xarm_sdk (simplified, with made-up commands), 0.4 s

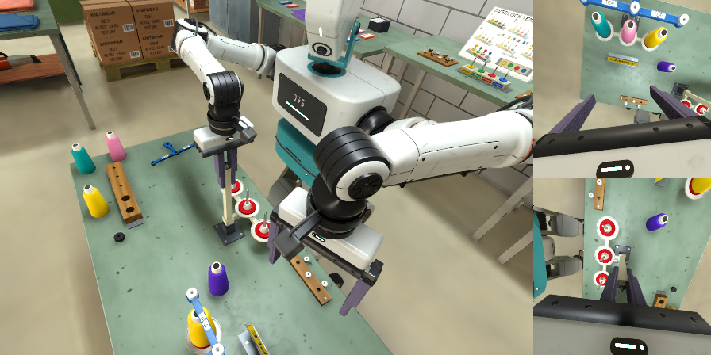R 389 41 962, 1 0 -100, 100 1 1, 17. L 409 390 1048, 0 0 -100, 34 -94 0, 128. Base. Camera 610 525 1499, -42 -58 -70, -84 53 6
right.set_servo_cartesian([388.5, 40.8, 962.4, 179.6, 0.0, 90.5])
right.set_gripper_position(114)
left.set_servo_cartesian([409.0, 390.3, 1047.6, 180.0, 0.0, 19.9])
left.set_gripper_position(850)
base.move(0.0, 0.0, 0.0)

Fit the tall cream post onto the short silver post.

right.set_servo_cartesian([388.4, 39.9, 962.4, 179.6, 0.5, 90.5])
right.set_gripper_position(207)
left.set_servo_cartesian([409.5, 390.3, 1048.0, 180.0, 0.0, 19.9])
